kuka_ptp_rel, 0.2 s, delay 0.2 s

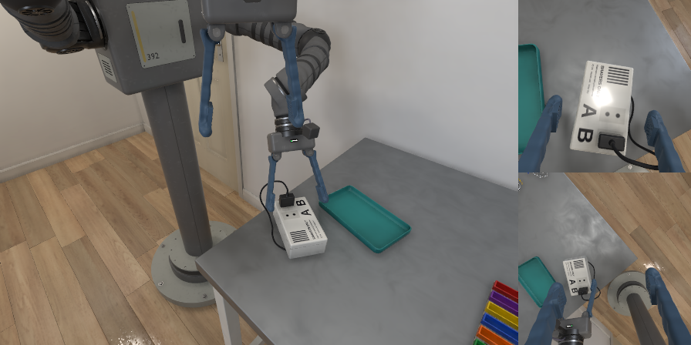R joints 107 17 -92 51 -128 128 19, 675 -165 352, 4 -4 -100, -50 -86 1, 110. L joints 76 22 -88 89 -144 75 22, 644 -11 87, 43 -25 -87, -50 -86 1, 114. Camera 934 -385 511, -60 54 -59, 68 74 -2

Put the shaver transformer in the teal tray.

L: PTP_REL {A1 -1.33, A2 -1.53, A3 0.00, A4 -3.38, A5 0.25, A6 -1.87, A7 -0.94}
L: GRIP(104.3)
